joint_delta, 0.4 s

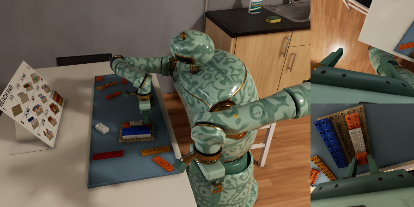R joints 114 30 -80 137 -122 119 81, 384 -92 60, -1 -1 -100, -24 -97 1, 30. L joints 53 141 -23 126 163 -94 35, 352 432 194, 0 0 -100, 0 -100 0, 110. Torso joints 97. Base. Camera 590 838 792, -22 -80 -56, -95 29 -5

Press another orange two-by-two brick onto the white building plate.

R491499489500488493502470 L498500501499500500500500 B500500500
